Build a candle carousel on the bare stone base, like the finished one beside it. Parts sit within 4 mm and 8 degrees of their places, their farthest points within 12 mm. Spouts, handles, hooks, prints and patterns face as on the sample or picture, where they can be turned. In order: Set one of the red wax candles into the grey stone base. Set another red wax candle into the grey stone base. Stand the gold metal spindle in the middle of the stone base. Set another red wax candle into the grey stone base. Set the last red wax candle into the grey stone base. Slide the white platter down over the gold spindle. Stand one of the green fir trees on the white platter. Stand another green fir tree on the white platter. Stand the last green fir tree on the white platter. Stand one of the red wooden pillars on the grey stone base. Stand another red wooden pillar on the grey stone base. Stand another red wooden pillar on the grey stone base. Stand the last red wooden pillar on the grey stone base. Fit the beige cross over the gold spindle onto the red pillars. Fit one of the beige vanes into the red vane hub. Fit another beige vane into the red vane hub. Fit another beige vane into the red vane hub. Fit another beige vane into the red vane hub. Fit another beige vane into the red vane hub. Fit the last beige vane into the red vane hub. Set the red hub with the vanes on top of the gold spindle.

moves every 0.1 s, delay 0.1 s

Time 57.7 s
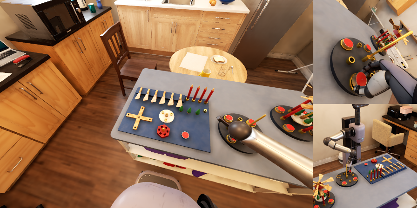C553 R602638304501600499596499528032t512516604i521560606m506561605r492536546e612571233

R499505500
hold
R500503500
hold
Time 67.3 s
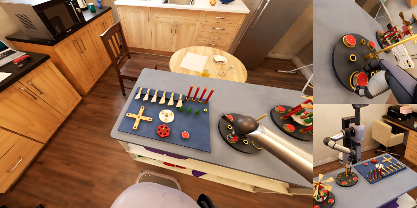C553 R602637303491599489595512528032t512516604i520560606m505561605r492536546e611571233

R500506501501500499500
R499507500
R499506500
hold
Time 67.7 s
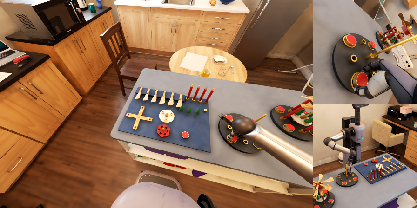C553 R602639304492599490595510528032t512515604i520560606m505561605r492536546e612571234

R500500500
R499499500
hold
R499500500
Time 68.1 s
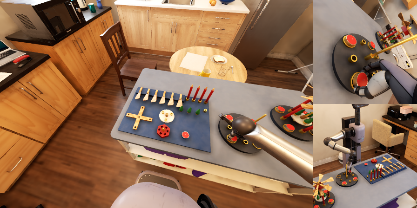C553 R602639304492599491595510528032t512515604i520560606m505560605r492536546e612571234

hold
hold
R499498500
R499495500
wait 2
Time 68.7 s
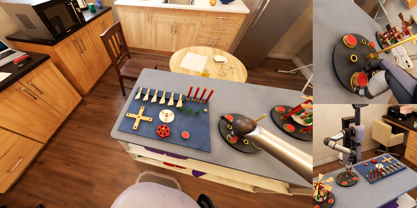C553 R602638304492599490595511528032t512515604i520560606m505561605r492536546e611571234

hold
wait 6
R498500500
R498501500
hold
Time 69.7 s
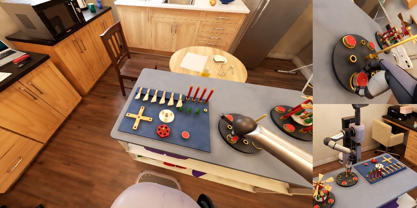C553 R602638304492599490595511528032t512515604i520560606m505561605r492536546e611571234

hold
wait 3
Rt502513498
hold
hold
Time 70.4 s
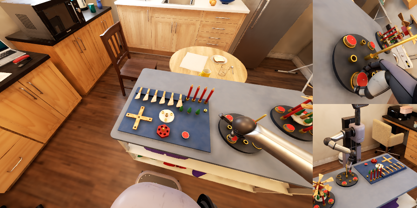C553 R602638304492599490595511528032t512516604i520560606m505561605r492536546e611571234

hold
R498500499
R498501499
R498503499
R499505500
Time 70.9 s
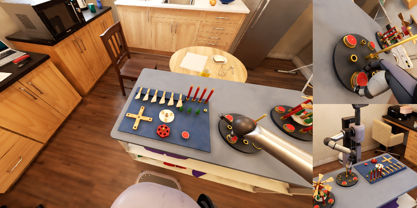C553 R602638304492599490595511528032t513516604i520560606m505561605r492536546e611571234

R499506500
R499506499
R499499500500500500500
hold
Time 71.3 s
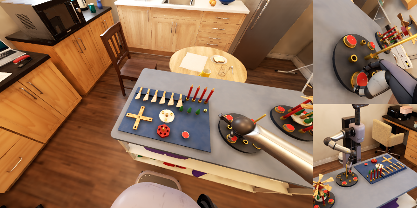C553 R602639304493599491596510528032t513515604i520560605m505560605r492536546e612571234

hold
hold
hold
hold
R499500500500500499500
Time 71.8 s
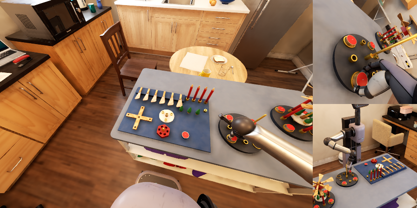C553 R602638304492599491596510528032t513516604i520560606m505561605r492536546e611571234

R499501500501500496500
R498502499502500492500
R497502499503500490500
R497502499503500491500
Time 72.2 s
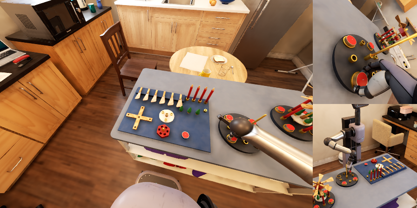C553 R602639304498600492596504528032t513516604i520560606m505561605r492536546e612571235

hold
hold
hold
hold
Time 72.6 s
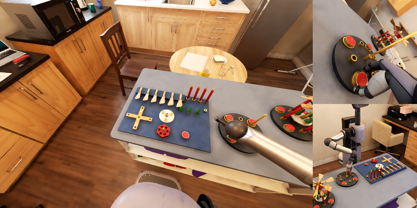C553 R602639304504600495596498528032t513516604i520560606m505561605r492536546e611572236

R499500500t500507499i500497499m500497499
R499499500t500501500i500499500m500499500
Rt500499500i500501500m500501500
Rt500497500i500503500m500503500
Rt500497500i500504500m500504500
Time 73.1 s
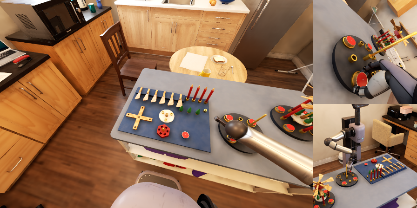C553 R602639304504600495596498528035t512514604i520561606m505562605r492536546e611571236

Rt500497500
Rt500499500i500504500m500502500r500499503
Rt500501500r500499504
R498496500t500496500i500507500m500507500r500500505
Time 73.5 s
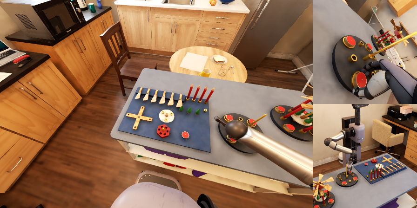C553 R602639304504600495596498528041t512511604i520566606m505565605r492535548e611571236

R496490500500499500500r500499505
R486486500500497500500r500499504
R470485500501493500500m500502500r500499504
R454487501501489501500
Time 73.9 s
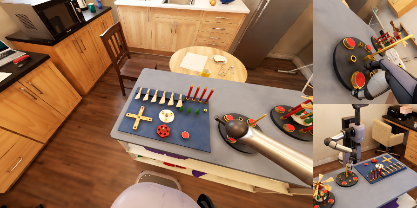C553 R599636304504600495595498530051t512508604i520572606m505572605r492534553e611571235

R441489503502486501500
R435491505501484501500
R432494506501483501500e492502540
R432496508501483502500
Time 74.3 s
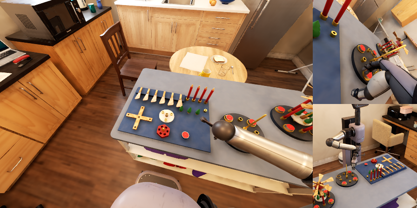C553 R581633305504600497589498545052t512507604i520572606m505572605r492534555e611570243

R432499509501483502500
R433499509502484502500
R433499508501484502500
R439498505501485502500
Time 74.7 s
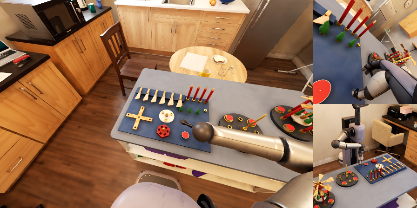C553 R558632308502600499579499561052t512507604i520572606m505572605r492534555e606571259

R450497501501488502500
R466497498501492502500e483495524
R482498498500495501500e490494513
hold
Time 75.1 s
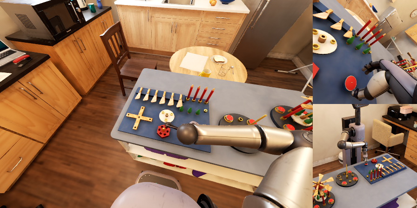C554 R543632309500600501571499571052t512507604i520572606m505572605r492534555e598571273

hold
R499499500500500500500
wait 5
R499511500
R499521500t500505500i500497499m500496500
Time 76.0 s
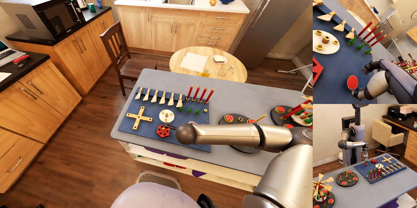C553 R542632309500600500570500572052t512507604i520572606m505572605r492534555e597570274

R499527500m500495500
R499525500t500505500i500496500m500495500
R499517500t500504500i500495500m500495500
Rt500504500i500495500m500495500
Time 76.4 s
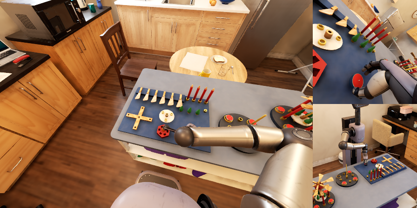C554 R542639309500600500570500572044t512512604i520569605m505567605r492534555e596573275

Rt500504500i500495500m500495500
Rt500504500i500495500m500495500
Rt500504500i500495500m500495500
Rt500499500i500495500m500501500
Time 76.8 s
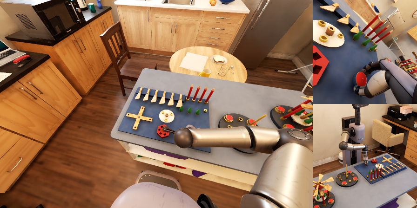C553 R542641309500600500570500572035t512515605i520563605m505562605r492534555e595574275

Rt500503500i499499500m500499500
Rt501508499i499498500m500497499r500500498
Rt501512498i499498499m500495498
Rt501509499m500496499r500500497
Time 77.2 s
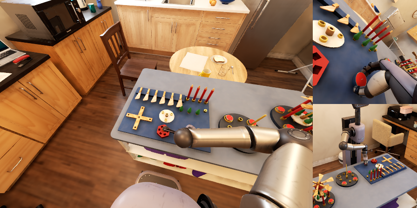C553 R542641309500600500570500572034t512515605i520561606m505561605r492534555e595574275

Rt501509499i500495499m500495499
Rr500500498
Rr500500498
Rt500510498r500500498
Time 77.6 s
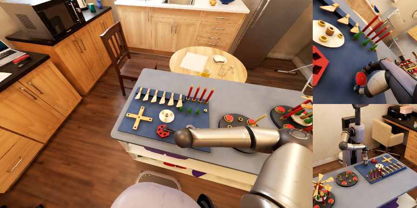C553 R542641309500600500570500572032t513516605i520561605m505561605r492534552e595574275

R502497501r500500498
R507493501r500500498
R520489503i499495499m500494498r500500498
R538488504t500511498r500501498
R555488503500499500500e536488442
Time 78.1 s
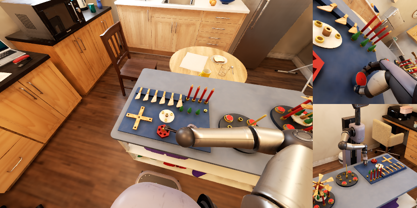C554 R544640309500600500570500572032t513516605i520561605m505561605r492534549e597573273

R565488501500496500500e537491427
R570488498500491500500r500501499e533496413
R571487495500486500500t501512497i499494499
R571488492501482500500
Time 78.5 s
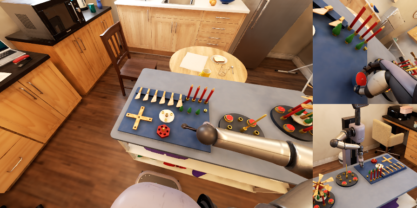C554 R564636310500600500567500574032t512516605i520561605m506561605r492535548e608569252

R571489489501481500500
R571490487501480499500t501512498
R571491484500480499500
R570493483500479499500
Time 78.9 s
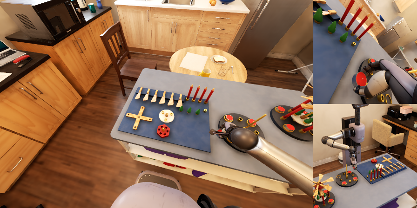C553 R588632307499600500550500587032t512516604i520561605m506561605r492536547e611571221

R570496482500479499500
R570501483501480499500
R571506484501480499500
R564511487500481499500
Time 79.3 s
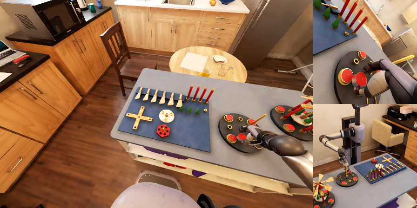C553 R611631301499600500528500596032t512516604i520561605m506561605r492536547e606574205

R552515491500484499500
R534514495500488499500
R518509498
hold
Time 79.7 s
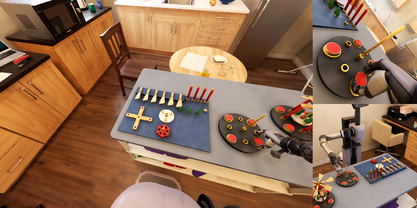C553 R630635297499600500510500599032t512516604i520561605m506561605r492536547e606574205

hold
hold
hold
hold
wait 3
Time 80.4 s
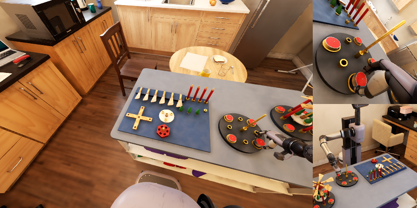C553 R632636297500600500507500600032t512516604i520561605m506561605r492536547e607574206

hold
hold
R498500499
R497502497499500500500
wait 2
R499500499
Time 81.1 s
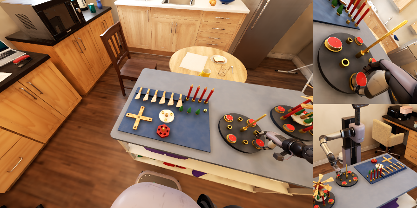C553 R632637296500600500507500600032t512516604i520561605m506561605r492536547e607574206

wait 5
R500500500
R500502500
R500504500
R499506500
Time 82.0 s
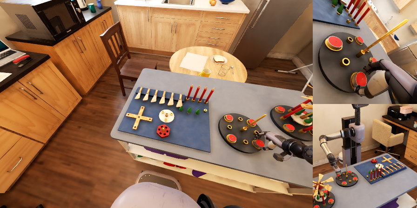C553 R632638296500600499507501600032t512516604i520561605m506561605r492536547e607574206

R499505500
hold
R499501500
hold
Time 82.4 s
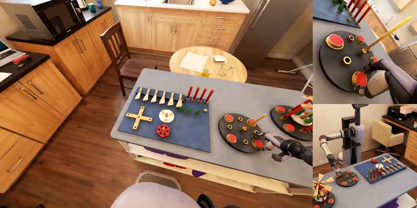C553 R632639296500600499507501600032t512516604i520561605m506561605r492536547e607574206

hold
R499499500t500506499i500497499m500497499
Rt500501500i500500501m500500501
Rt500498500i500502500m500502500
Rt500497500i500503500m500503500
Rt500497500i500503500m500503500
R499499501
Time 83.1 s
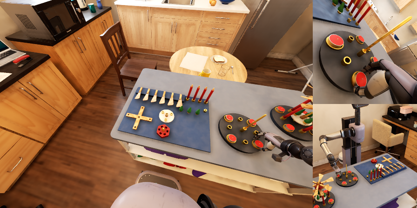C553 R632639296500600499507501600037t512514604i520564605m506563605r492536547e607574206

Rm500502500r500499501
Rm500502500
R498496501t500495500i500505500m500506500r500499504
R496491501t500496500r500499505
R486487503500499501500t500503500i500498500m500498500r500499507
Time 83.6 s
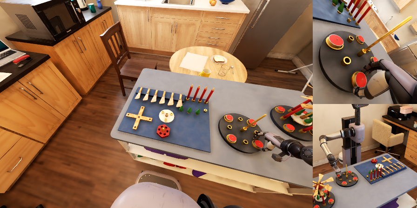C553 R632639296500600499507501600042t512512604i520566606m506567605r492535548e607574206

R470488506501498503500t501510499i500493499m500493499r500499504
R454491511501497506500t500506500i500495500m500495500r500500503
R442494515500496508500t500501500i500499500m500499500
R437495518500495509500t500503500i500497500m500498500
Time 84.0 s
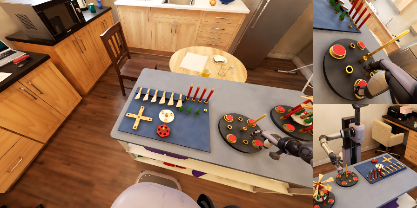C553 R624635297497600500506500600035t513516604i520563605m506564605r492534555e606574205

R435496520500495509500t500501500i500498500
R435497522500496509500t500503500i500497500
R435497523500496509500t500499500i500499500m499500500
R435498525500496509500t500500501i500501500m500499500
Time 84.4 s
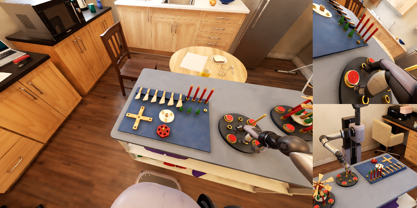C553 R603634304487599500500500600032t513517604i520561605m506562605r492534555e608573209

R436498526500495509500t500499500i500501500
R436498528500495509500
R437499529500495508500
R437499530500496508500
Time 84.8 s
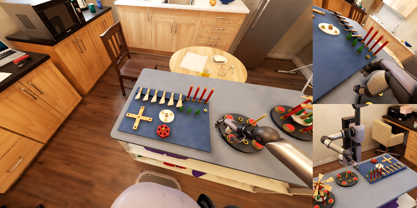C553 R582633313477597499495500600032t513517604i520562606m505561605r492534555e611571220

R438499530499496509500e500494555
R438499530499496509500e496496556
R439499531499496509500e492499557
R438498531500496509500
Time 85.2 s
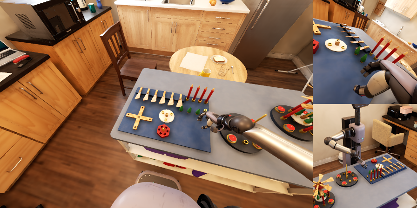C553 R561633323468595496490500600032t513517604i520562606m506561605r492534555e611568238

R438498532500496509500
R438499531499495509500
R438499529499495508500
R443499525499496508500
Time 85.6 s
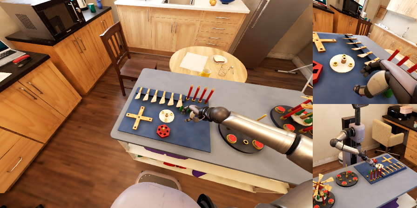C553 R540633333459591494485500599032t513517604i520562606m506561605r492534555e606568258

R452500519499497506500e478508535
R467501513500498505500
R482501506
hold
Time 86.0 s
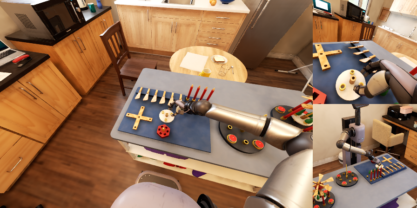C554 R524632340452587490481500598032t513517604i520562606m506561605r492534555e599570271

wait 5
R499499500
hold
hold
R493506498
R489513497t500504500i500495500m500496500
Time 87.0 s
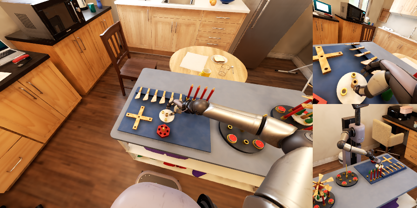C554 R522632341451587491481499598032t513517604i520562606m506561605r492534555e598570272

R488519497t500505500i500494500m500495500
R492519498i500494500m500495500
R496514499t500504500i500494500m500495500
Rt500504500i500494500m500495500
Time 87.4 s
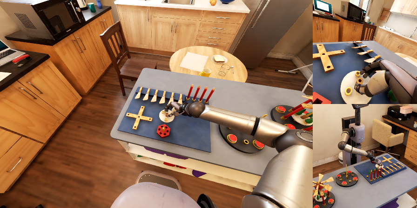C554 R519637341451587491481499598023t513521604i520557606m506557605r492534555e597573274

Ri500494500m500495500
Rt500504500i500494500m500495500
Rt500504500i500494500m500495500
Rt499500500i500496500m500499500
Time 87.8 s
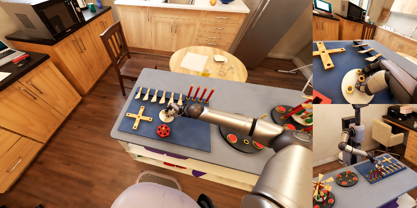C554 R519639341451587491481499598014t513524604i520550606m506552605r492534555e596574274

Rt500507498i499496498m500498498r500500499
Rt501514496i498495497m499495497r500500497
Rt502519494i498493497m499493497
Rt502517494i498493497m499493497
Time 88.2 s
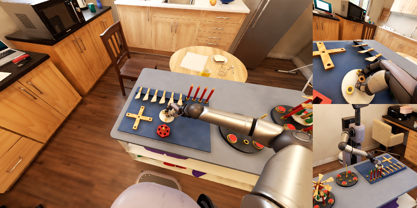C554 R519639340451587491481499598011t512525604i520548605m505550605r492534554e596574274

Ri498492497m500491497r500500498
Rr500500498
Rr500500498
Ri499492497r500500498
hold
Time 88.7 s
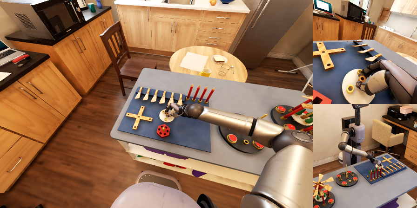C554 R519639340451587491481499598010t513526604i519547605m505550605r492534551e596574274

Rt501516495r500500498
R500500499
hold
Rm499491496r500501499
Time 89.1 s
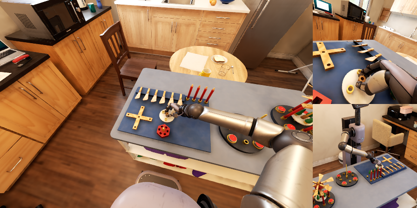C554 R519639340451587491481499598010t513526604i520547605m506550605r492534549e596574274

hold
hold
R503494498i498493498r499501499
R510487496
